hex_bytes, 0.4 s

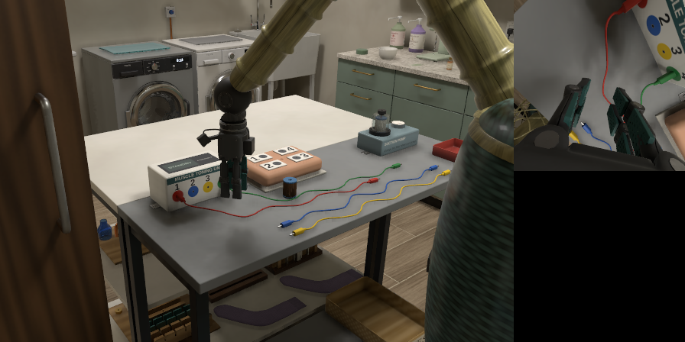R -54 524 1106, 0 100 0, 24 0 97, 40. Base. Camera 1478, 0 40 92, 100 0 0

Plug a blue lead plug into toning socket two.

57984880E7EE7FC43DA35800800800
